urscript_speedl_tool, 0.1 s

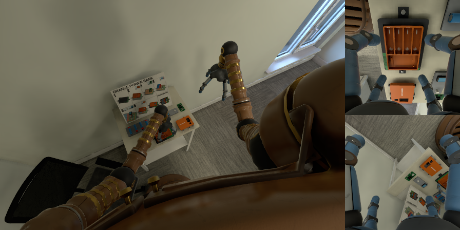R 289 771 650, 0 100 0, -93 0 -37, 195, tips 0 -110 179, 109 0 179, 0 109 179, -109 0 179. L -67 1026 436, 0 100 0, -95 0 30, 131, tips 0 75 179, 74 0 179, 0 -75 179, -75 0 178. Base. Camera 1086, 0 87 48, 100 0 0

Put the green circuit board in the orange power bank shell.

speedl(in_tool([0.000, 0.000, 0.000, 0.00, 0.00, 0.00]), a=5) # right
rq_move(0) # right
set_thumb([0.000, 0.000, 0.000]) # right
set_index([0.000, 0.000, 0.000]) # right
set_middle([0.000, 0.000, 0.000]) # right
set_ring([0.000, 0.000, 0.000]) # right
speedl(in_tool([-0.035, -0.034, -0.008, 0.00, 0.00, 0.00]), a=5) # left
rq_move(104) # left
set_thumb([0.000, -0.011, 0.001]) # left
set_index([-0.037, 0.000, 0.000]) # left
set_middle([0.000, 0.040, 0.000]) # left
set_ring([0.037, 0.000, 0.000]) # left
set_base([0.000, 0.000, 0.00])
